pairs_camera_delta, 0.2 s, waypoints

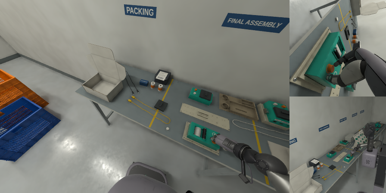R 381 240 517, 29 31 90, -73 -54 42, 15, tips 13 20 105, 13 57 106, 6 37 56, -8 35 50. Base. Camera 620, 0 -64 -77

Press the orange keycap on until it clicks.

position x=+10 y=+1 z=-11 grip=-2 thumb thumb_x=+0 thumb_y=+2 thumb_z=+0 index index_x=+0 index_y=+0 index_z=+0 middle middle_x=+0 middle_y=+0 middle_z=+3 ring ring_x=+0 ring_y=-1 ring_z=+3 | base forward=+0 left=+0 turn_left=+0.0
